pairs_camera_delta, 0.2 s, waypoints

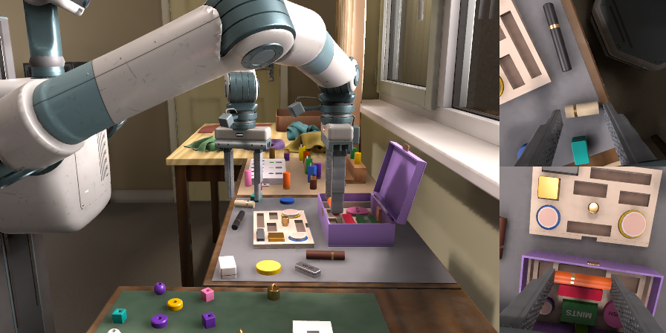R 177 72 939, 1 97 23, 4 -23 97, 78. L -14 68 1104, 2 97 23, -96 -5 28, 57. Base. Camera 1091, -2 -97 -23

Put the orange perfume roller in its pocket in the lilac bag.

R: position x=+2 y=+24 z=+6 rotation rx=+0.1 ry=+0.1 rz=-0.3 grip=-7 | L: position x=+0 y=+0 z=+0 | base forward=+0 left=+0 turn_left=+0.0
